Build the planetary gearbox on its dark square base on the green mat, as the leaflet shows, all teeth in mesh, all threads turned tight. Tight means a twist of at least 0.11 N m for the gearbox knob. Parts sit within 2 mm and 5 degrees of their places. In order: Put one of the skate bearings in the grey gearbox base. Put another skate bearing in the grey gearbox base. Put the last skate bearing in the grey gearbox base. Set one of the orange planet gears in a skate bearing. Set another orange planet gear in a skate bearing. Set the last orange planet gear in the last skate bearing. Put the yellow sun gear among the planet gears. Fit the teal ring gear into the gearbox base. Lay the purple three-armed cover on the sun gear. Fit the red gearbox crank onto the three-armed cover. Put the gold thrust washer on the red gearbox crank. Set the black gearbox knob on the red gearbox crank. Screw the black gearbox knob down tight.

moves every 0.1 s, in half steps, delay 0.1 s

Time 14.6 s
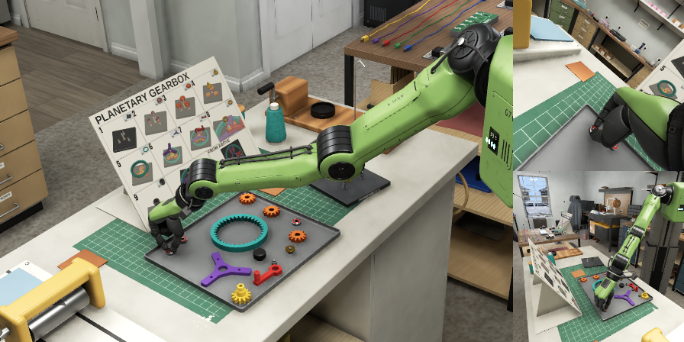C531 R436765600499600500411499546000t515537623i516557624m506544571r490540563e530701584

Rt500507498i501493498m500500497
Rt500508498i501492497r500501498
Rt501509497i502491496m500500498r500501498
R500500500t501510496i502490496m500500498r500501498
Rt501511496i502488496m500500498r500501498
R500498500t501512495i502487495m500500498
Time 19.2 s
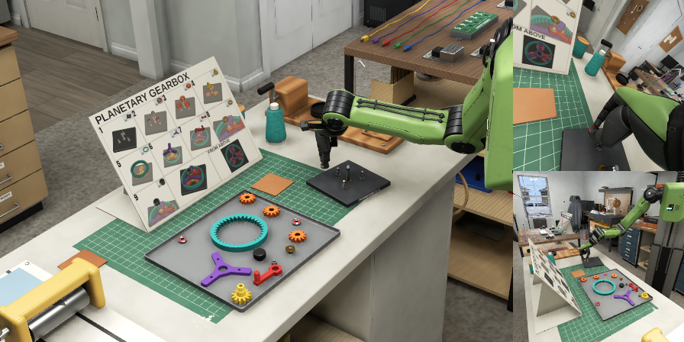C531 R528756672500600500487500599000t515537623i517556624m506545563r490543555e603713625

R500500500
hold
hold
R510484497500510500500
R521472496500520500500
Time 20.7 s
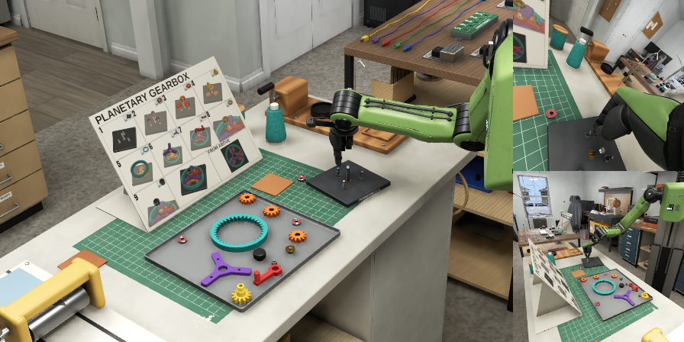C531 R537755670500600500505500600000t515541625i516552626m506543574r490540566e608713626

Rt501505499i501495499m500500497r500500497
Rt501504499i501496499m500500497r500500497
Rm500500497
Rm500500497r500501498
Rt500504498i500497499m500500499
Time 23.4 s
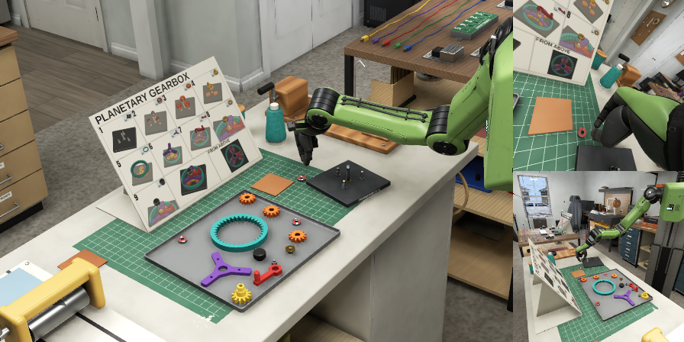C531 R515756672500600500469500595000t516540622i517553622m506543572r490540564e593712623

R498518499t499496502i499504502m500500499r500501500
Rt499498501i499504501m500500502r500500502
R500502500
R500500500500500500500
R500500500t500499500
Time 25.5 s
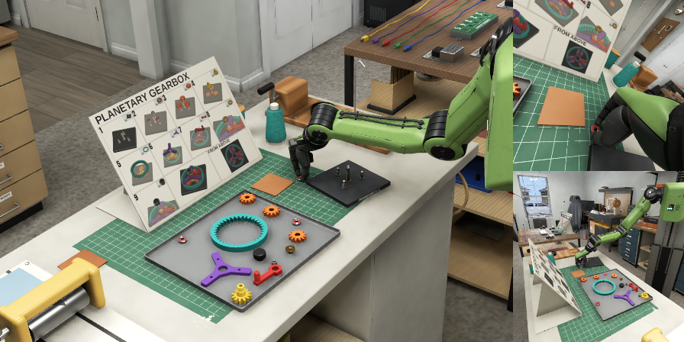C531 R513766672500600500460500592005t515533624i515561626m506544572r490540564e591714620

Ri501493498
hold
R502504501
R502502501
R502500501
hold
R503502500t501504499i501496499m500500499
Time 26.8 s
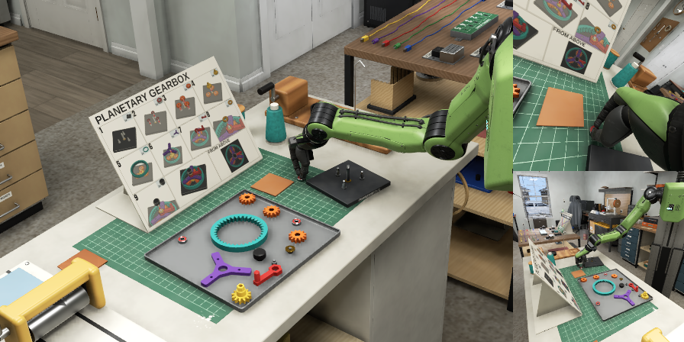C531 R513765672500600500461500592000t515537623i516556624m507544568r490541560e592714621

R503476500500506500500t501505498i501495498m500500497r500501497
R511472499500508500500t500505498m500500497
R520470497500512500500r500501498
R534470496500518500500m500501498
R546474495500524500500
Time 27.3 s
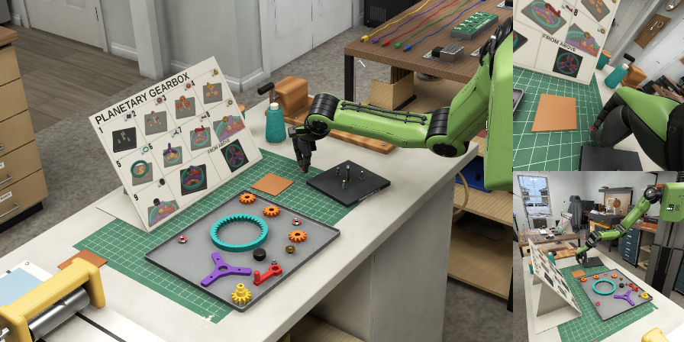C531 R515758672500600500468500595000t515536623i517556624m507544564r490543557e594713622

R556478496500528500500t501507498i501494498
R560484494498532499500t501509497i501492497
R558492494498532499500t501512496i501489496
R550498493498528499500t501514495i502487495
R539504495500520497500
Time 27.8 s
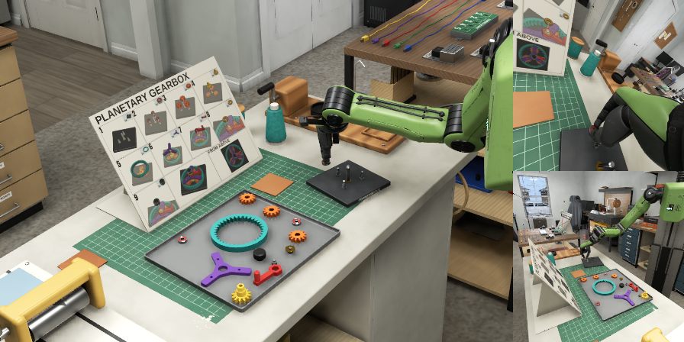C531 R530753671499600500495500600000t515536623i516556624m507545563r490543556e604712626

R525510497500512500500t501512496i502489496
R514510498500506500500t501506498i501495498
R506504499t501505498
hold
hold
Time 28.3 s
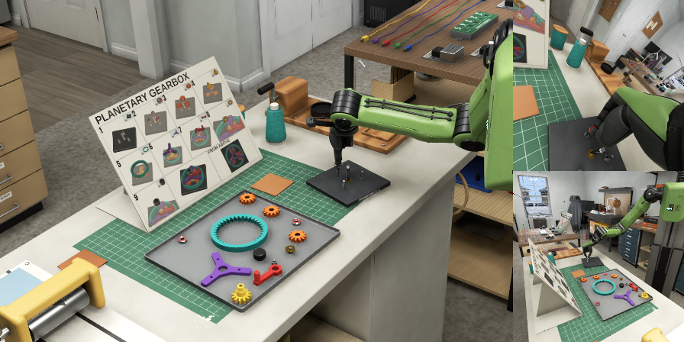C531 R537754670500600500506500600000t515537623i517556624m507545563r490543556e608713626

R500504500500508507500
R500510503502516514500
R502516501500508510500
R502520501500496503500
R500522500500492500500
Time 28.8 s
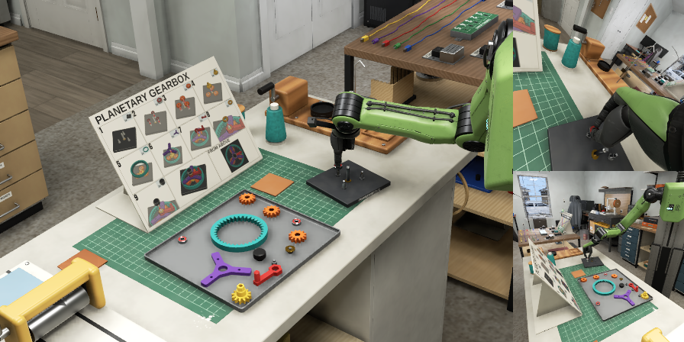C531 R536756670493600501512500599000t515536623i517556624m507545563r490543556e609713626

R498520499500492500500
R498514499500494500500
R500510500502496501500
hold
R500502500500498500500
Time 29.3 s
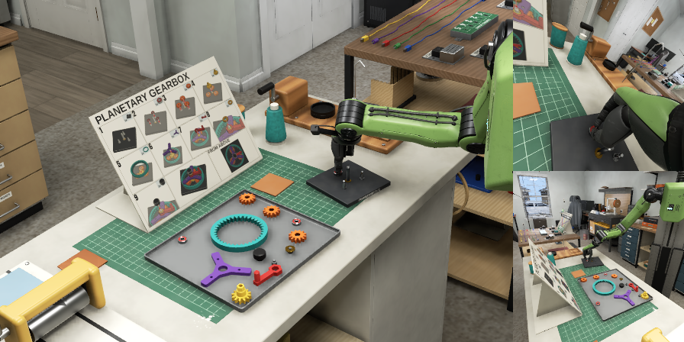C531 R536761670493600500506500600000t515536623i517556624m507545563r490543556e611714625

hold
hold
Rt500505499i500496499m500500501
Rt500501500i499500500m500500502r500498504
Rt500496501i499505501m500499506r500498507
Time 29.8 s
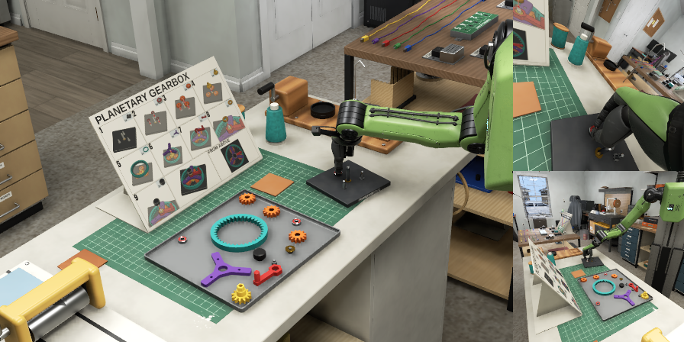C531 R536761670493600501505500600000t515537623i516556624m507545563r490543556e611714625

Rt500494501i499506501m500499510r500499507
Rt500494501i499507501r500499506
Rt499495501
Rt500496501i500501500m499500502
R500494500500504500500t500498500
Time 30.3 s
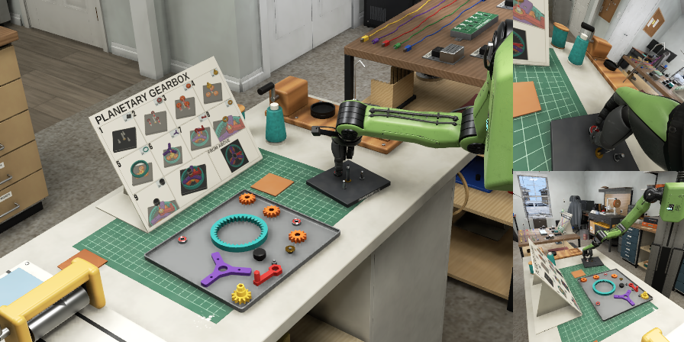C531 R536761671493600500505500600009t515530624i515564625m507544573r490540565e611714625

R500482500500508500500t500501500
R490468500
R478460499499496494500
R470466497499484492500
R462478496499474492500
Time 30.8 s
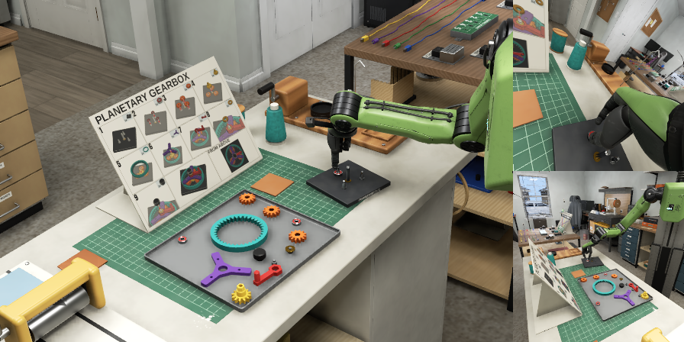C531 R533754670495600500505500600008t515530625i515563625m506544574r490540566e608713626

R460488497500468493500
R457492497500466493500
R455494496502466491500
R454494495503466492500
R454496495503466492500
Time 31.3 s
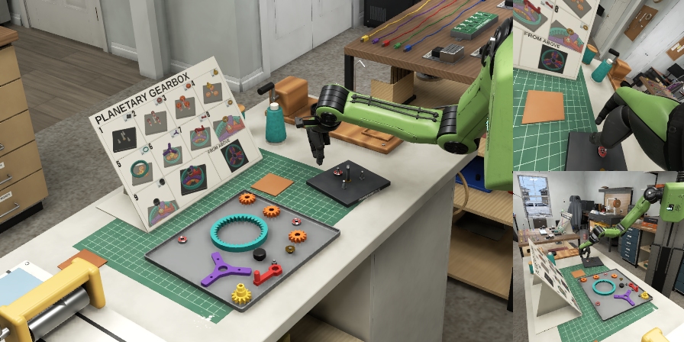C531 R522752669503600501475500597008t515530625i515563625m506544574r490540566e599713624

R454498495503466492500
R452500493503466492500
R452500493505468494500
R452506493504468495500
R451516495504470495500
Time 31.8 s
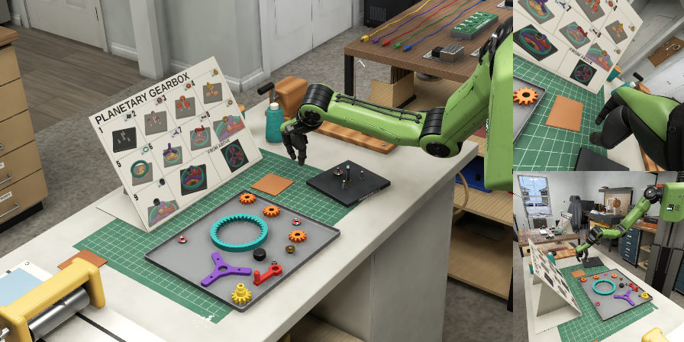C531 R510751668510599506446500584008t515531625i515563625m506544574r490540566e589712621

R461516495502478497500
R481508498
hold
hold
B500500501
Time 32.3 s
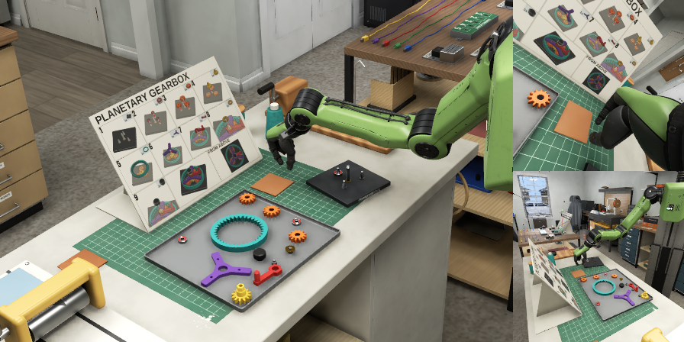C531 R503754668511599509435500576008t515531625i515563625m506544574r490540566e583712619

B500500509
B500500525
R497500498 B500500542
R497498495500498500500 B500500555
B500500563
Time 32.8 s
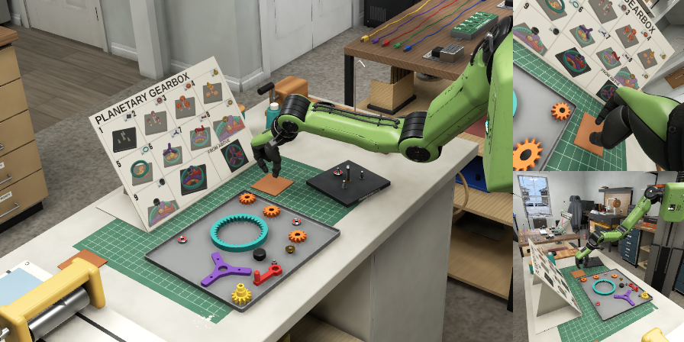C531 R491754657510599509428500570008t515531625i515563625m506544574r490540566e577712616

R499500499 B500500565
R500500500 B500500562
B500500554
B500500541
R501500502 B500500525
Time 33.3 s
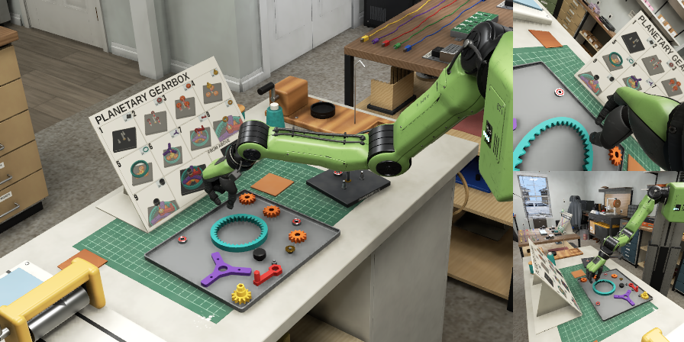C531 R465754624507599512414500551008t515531625i515563625m506544574r490540566e558712604

R502500503
R503500505
hold
hold
R498500497500500500500
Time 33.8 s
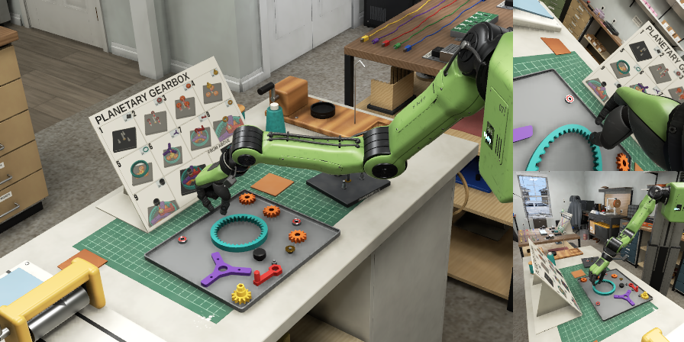C531 R463754620507599512413500549008t515531625i515563625m506544574r490540566e555712601

hold
hold
R483500492503488498500t500502500i500499500
R466500484508476497500t500504499i500497499
R457500478510470496500t501510497i501491497m500500498r500500498
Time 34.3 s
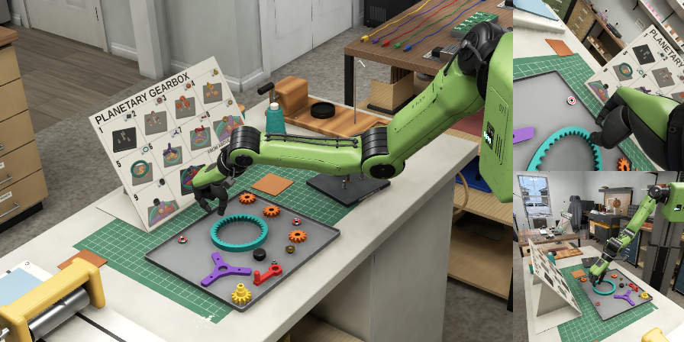C531 R460754619507599514410500544007t515531625i516563625m506544574r490540566e553711600

R454500477510470496500t500504499i500497499m501500500r499500500
R454502477511470498500t501509498i501492498m500500498r500500498
R454504477511472498500t501513495i502488495m500500497r500500497
R458506479509476499500t502515494i503485494
R462510482507480500500t499491503i499508503m500500502r500500503
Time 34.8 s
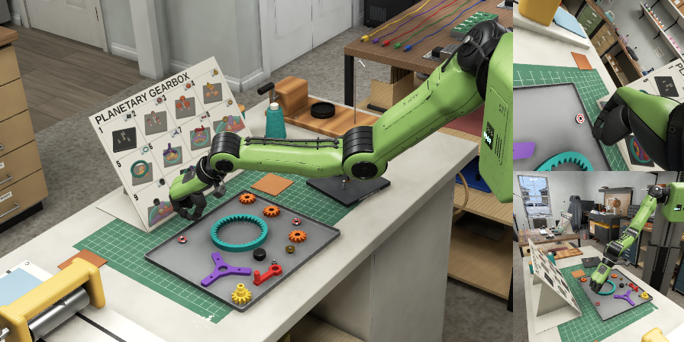C531 R448755613505597525402500517000t516542622i517553622m506544571r490540563e544707593

R475516487504486500500t499490503m500500502
R488518493m500500502
R498512497500498500500i499503501m500500502r500500501
R499504498
hold
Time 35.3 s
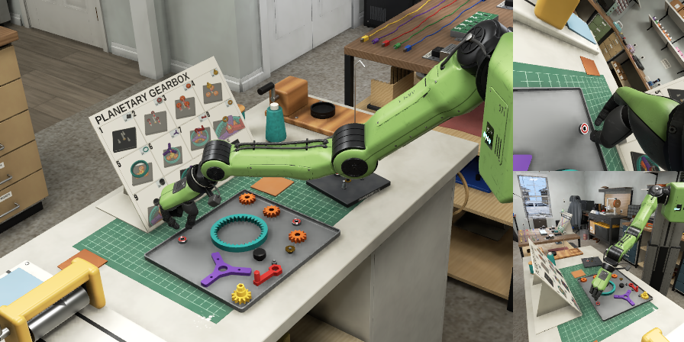C531 R443758611503596528400500508004t515533624i516561626m506544574r490540566e538703590

hold
R496510493500498500500
R492522488500494500500
R494526490
R497526495501498502500
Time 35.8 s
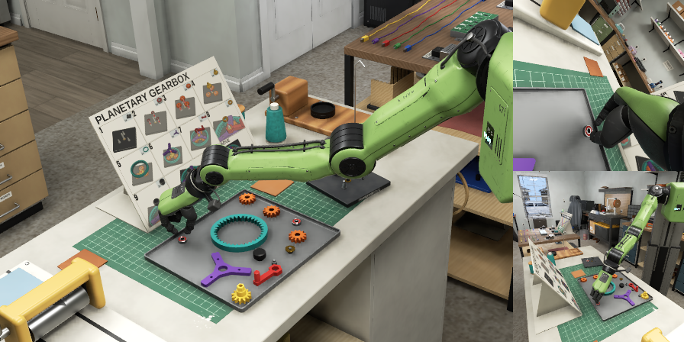C531 R442761610502596528400501506005t515533624i516561626m506544574r490540566e537702589

R499520498501498502500
R500514500
R500508500500500500500
hold
hold
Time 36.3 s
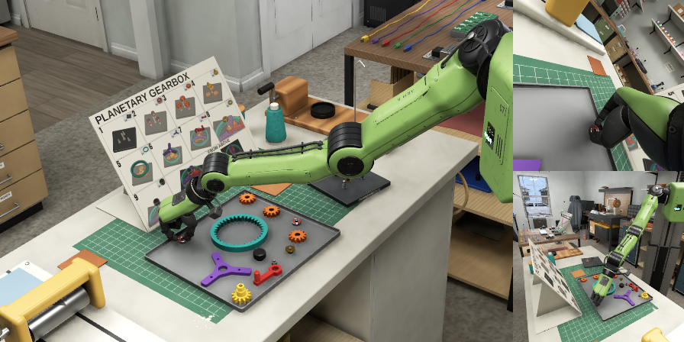C531 R442765609501596528400500505005t515533624i516561626m506544574r490540566e536701588

Rt501504500i501495500
Rt501505500i501494500
Ri501494500
Rt501506500i500499499
Rt501506500
R503508501t501504499i500493498
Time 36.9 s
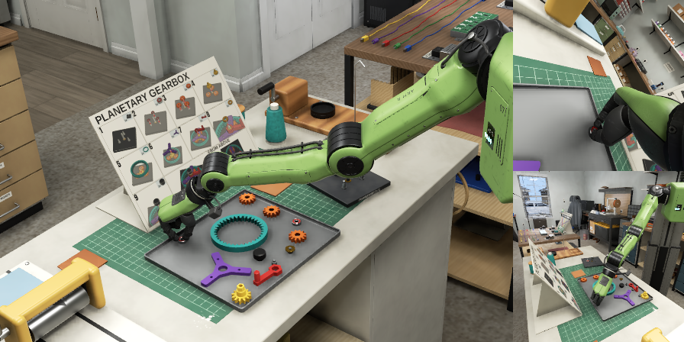C531 R441765609501596528400500504000t514536625i516558626m506544574r490540566e536701588

Rt502508497i501489497m500500498r500500498
Rt502508497i502488497m500500497r500500497
Rt502510496i502489496m500500497
Rt502512496i502489496m500500497r500500497
Rt502513495i502488495m500500497r500500497
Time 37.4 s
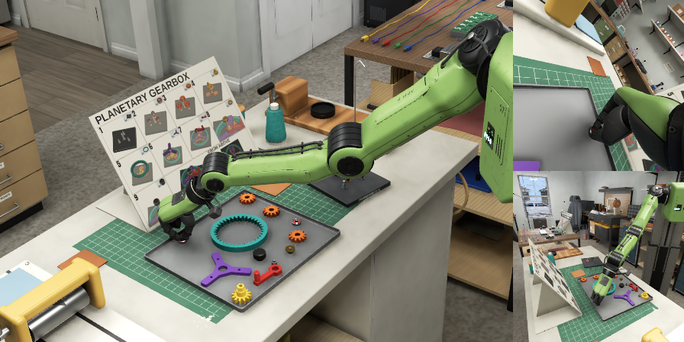C531 R441764609501596528400499504000t514536624i516554625m506544571r490540564e536701588

Rt502514495i502487495m500500497
R503506501t503515495i503486495m500500497r500501497
Rt503517494i503485494m500500497
R503504501t503518494i503484493m500500497r500501498
R503504501t503519493i502483492m500501498r500501498
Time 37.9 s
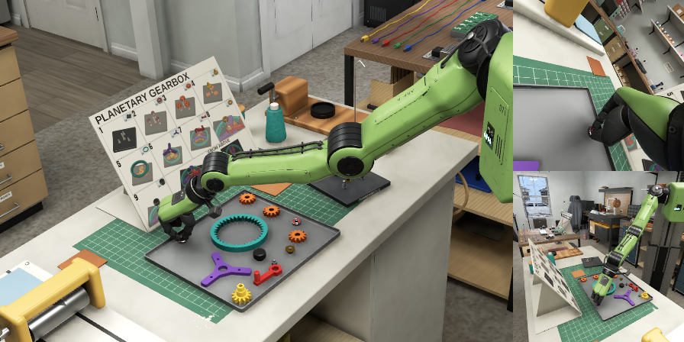C531 R441764609501596528400499505000t514536624i518553626m506544567r490541559e536701588

R502502499
Rt504521492i502481491m500501498r500501498
R502498499
R502494499
R500490500
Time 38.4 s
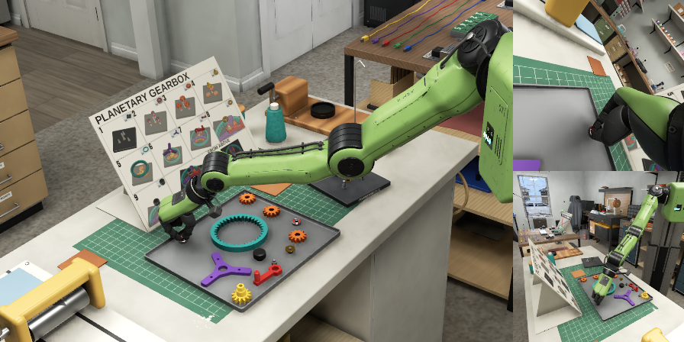C531 R442764609501596528400500505000t513536624i516553625m506545564r490543557e536702588

R501484502500502500500
R501478502
R506472501500504500500
R519468500500506500500
R535466499500508500500
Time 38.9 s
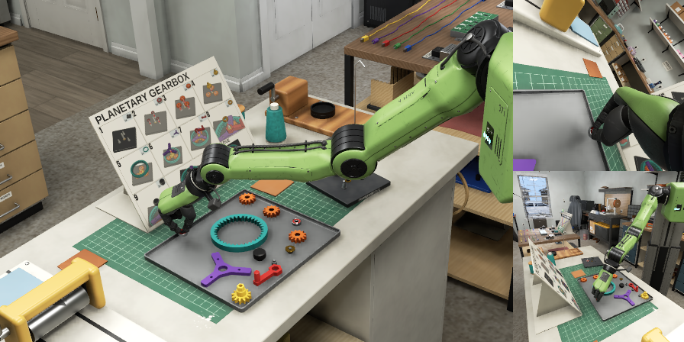C531 R443759609502596527400500507000t513536624i516553625m506545564r490543556e538703589

R561474499500508500500
R582484498500510500500
R592494498500510500500
R593498497499510498500
R593502497499510498500
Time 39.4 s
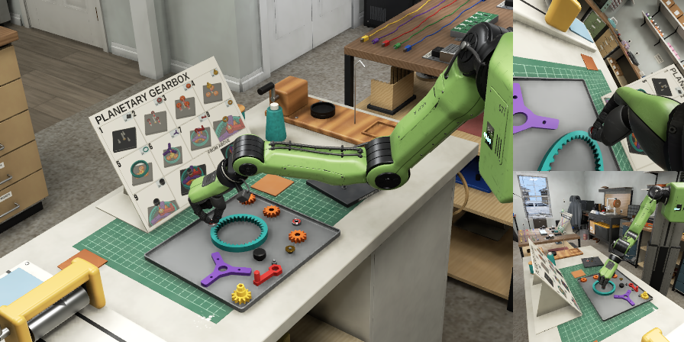C531 R462753609503596527401499516000t513536624i516553625m506545564r490543556e555715595

R589504498499510498500
R572512497
R551518498
R526514500
R507506500
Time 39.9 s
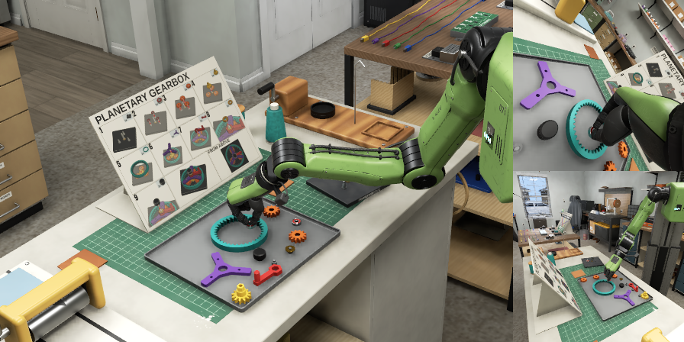C531 R482756609505596527402500521000t513536624i516553625m506545564r490543556e574720602

R499502498
hold
hold
hold
B500500496
B500500485
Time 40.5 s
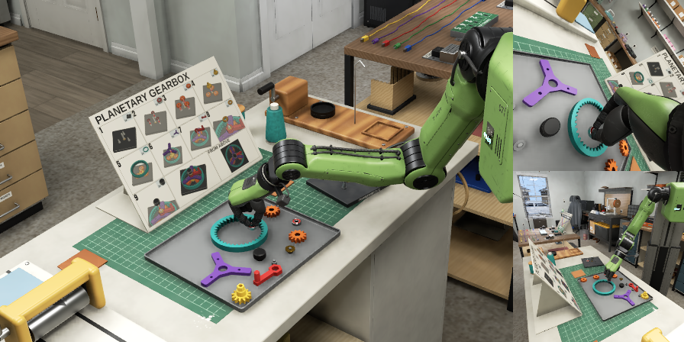C531 R482756608506596527402500521000t513536624i516553625m506545564r490543556e575720603

B500500470
R502500503500500500500 B500500455
B500500443
B500500435
B500500431
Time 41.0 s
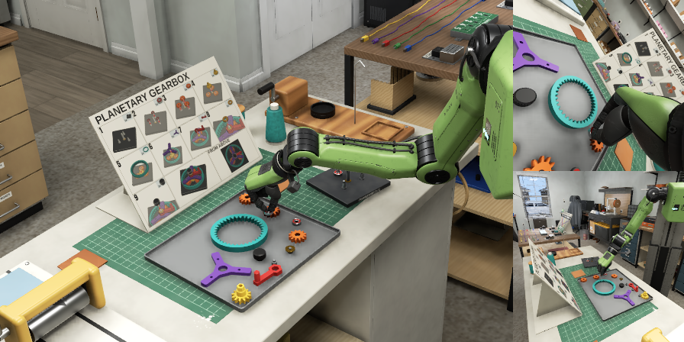C531 R493756626509596526406500534000t513536624i516553625m506545564r490543556e585720608

R501498499 B500500432
B500500436
B500500444
B500500455
B500500469
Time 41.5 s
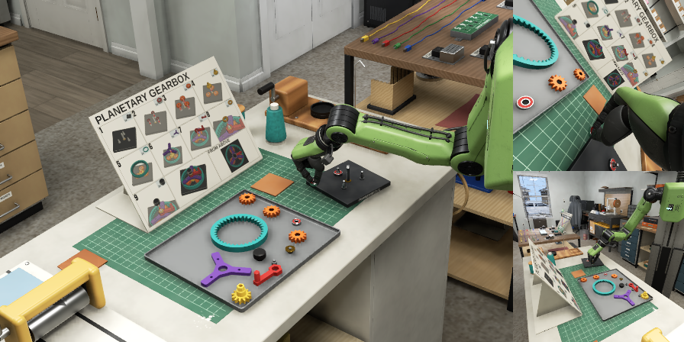C531 R521756654515596523417500556000t513536624i516553625m506545564r490543556e606720614

R498500499 B500500485
R497500498
hold
hold
hold
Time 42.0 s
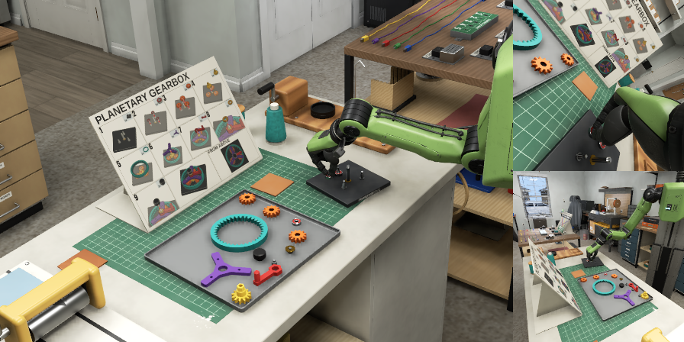C531 R529756659517596522420500560000t513536624i516553625m506545564r490543556e611720614

hold
R508482495500504500500
R519470488500506500500
R532478483500506500500
R542496479500504500500
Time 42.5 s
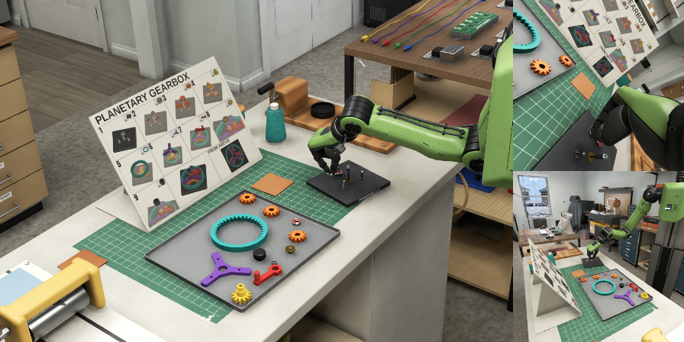C531 R530753658517596521422500562000t513536624i516553625m506545564r490543556e612720615

R532510483
R518518490500498500500
R505512496
hold
R500500500
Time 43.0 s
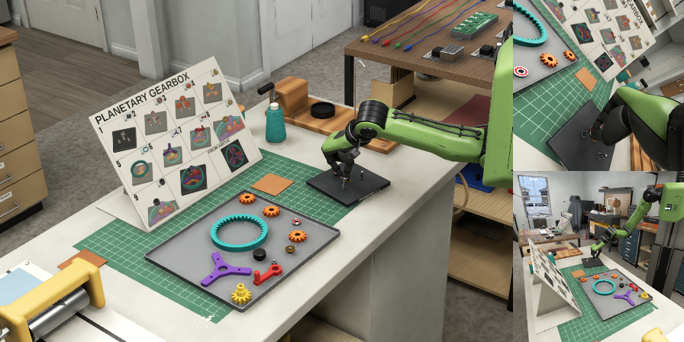C531 R537754654517596521422500563000t513536624i516553625m506545564r490543556e620720615

hold
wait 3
R499500502
hold
hold
hold
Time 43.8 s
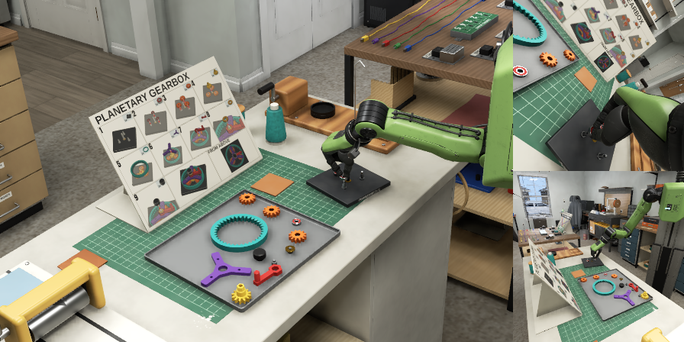C531 R537755655517596521422500563000t513536624i516553625m506545564r490543556e620720615

R502504501495514504500
R504510505490524508500
R502516504493516507500
R502520501498502503500
R501520498500496500500
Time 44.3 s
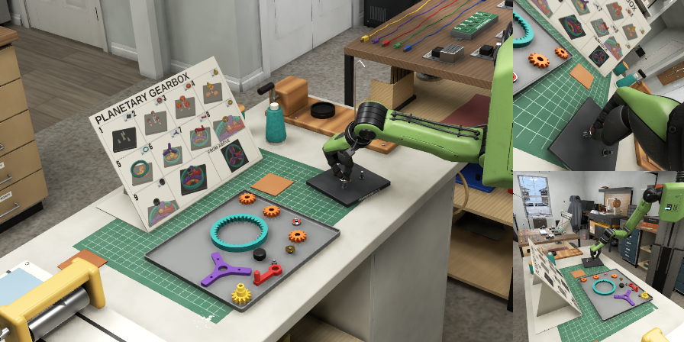C531 R538757655515598515430500571000t514536624i516553625m506545564r490543556e620720615

R500518500500496500500
R502516501500496500500
R502514501
hold
hold
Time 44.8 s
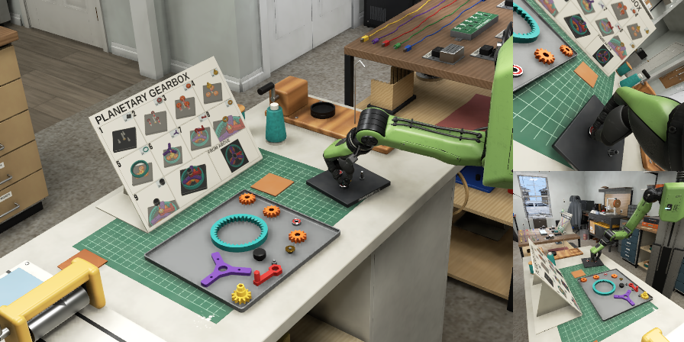C531 R538761655514598516427499569000t514536624i516553625m506545564r490543556e621721614

hold
Rt503519493i503483492
Rt502510496i501493496m500498503r500499504
Rt502498499i499505499m500498508r500498508
Rt501494500i496510500m500500508r500499507
Rt501494501i498510501m500500503r500499505
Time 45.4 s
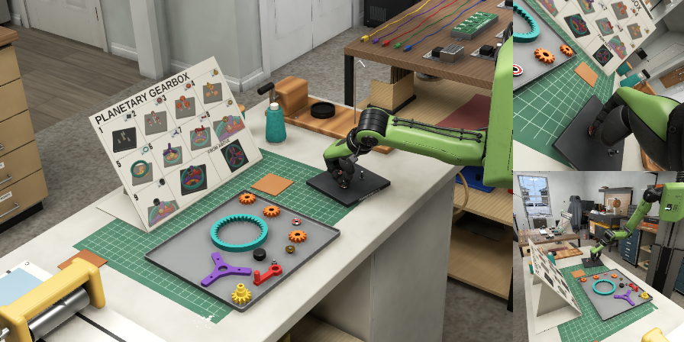C531 R538761655514598516427499569000t514536624i517554624m506543567r490541560e621721614

Rt501494501i498508501m500500502r500499503
Ri499502501m500500502
hold
Ri500499500m500500502
Rt500501500
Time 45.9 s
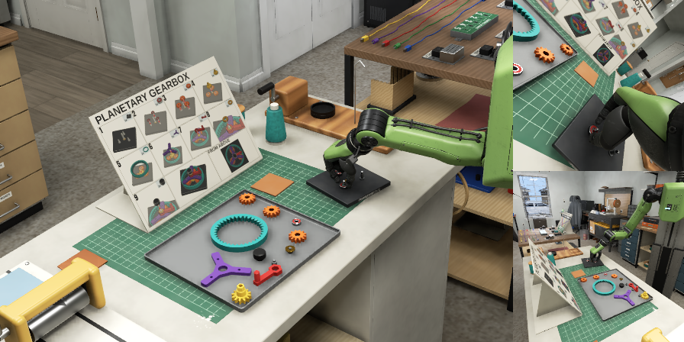C531 R538761655514598515427500569010t515529624i515564626m506544573r490540566e621721614

Rt500502500
R500494500t500503499i501497499
R498482499500504500500t500508498i501492498m500500499r500500499
R494470494t500508498i501492498m500500497r500500497
R485462486497504501500t500507498i501493498
R470466469495500504500t500498501i500502501m500500501r500500501
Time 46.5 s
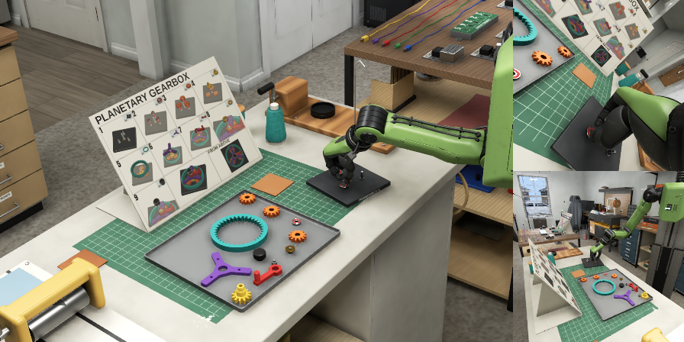C531 R538758654514598515429500570000t516535623i516557624m507543573r490540565e620721614

R452476448492492509500t500504499i500496499m500500501r500501500
R440486434489486510500t500497501i499503501m500500502r500500502
R436496426489482510500t500496501i499505501
R435500428489482510500i499507502m500500501
R435502428487484509500
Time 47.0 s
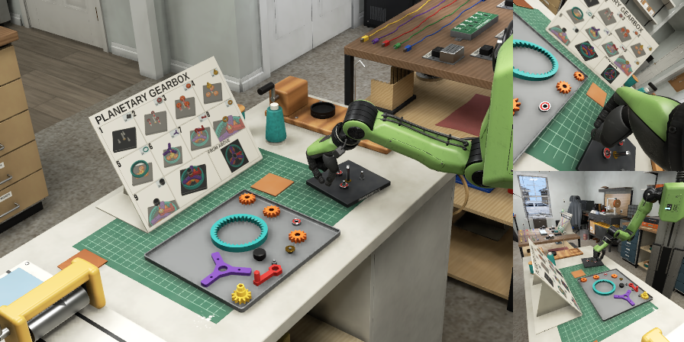C531 R524752640507599508423500564000t516536623i516557624m507543573r490540565e610724606

R440506434488484507500
R452512446491486506500
R467520462495490504500
R484526480498494503500
R494522491499496502500
